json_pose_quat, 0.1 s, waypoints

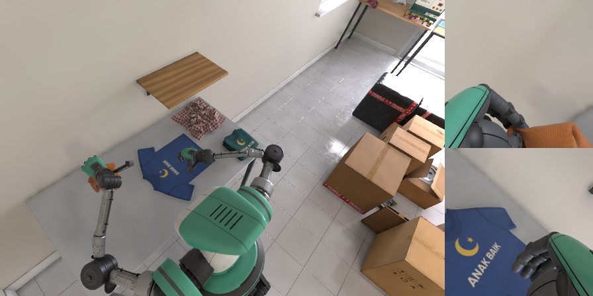R 516 -225 127, 16 2 -99, 98 10 16, 31, tips 15 24 124, 21 69 125, 4 70 125, -13 71 121, -28 73 110. L 680 139 288, 43 0 -90, -90 -1 -43, 0, tips 9 -48 121, 20 -55 126, 4 -60 128, -13 -49 122, -27 -50 110. Base. Camera -10 227 1225, 33 -50 -80, -73 -67 11
{"right": {"position": [0.516, -0.225, 0.127], "rotation": [0.052, 0.668, 0.739, 0.064], "gripper": 0.031, "thumb": [0.015, 0.024, 0.124], "index": [0.021, 0.069, 0.125], "middle": [0.004, 0.070, 0.125], "ring": [-0.013, 0.071, 0.121], "little": [-0.028, 0.073, 0.110]}, "left": {"position": [0.680, 0.139, 0.288], "rotation": [0.157, -0.692, 0.687, -0.156], "gripper": 0.000, "thumb": [0.009, -0.048, 0.121], "index": [0.020, -0.055, 0.126], "middle": [0.004, -0.060, 0.128], "ring": [-0.013, -0.049, 0.122], "little": [-0.027, -0.050, 0.110]}, "base": [0.000, 0.000, 0.000]}

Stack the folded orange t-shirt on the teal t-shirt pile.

{"right": {"position": [0.515, -0.225, 0.127], "gripper": 0.030, "thumb": [0.015, 0.023, 0.124], "index": [0.021, 0.070, 0.125]}, "left": {"position": [0.680, 0.138, 0.289], "rotation": [0.158, -0.692, 0.686, -0.156], "thumb": [0.019, -0.072, 0.108], "index": [0.020, -0.035, 0.117], "middle": [0.005, -0.043, 0.120], "ring": [-0.012, -0.048, 0.122]}, "base": [-0.017, -0.065, 0.000]}
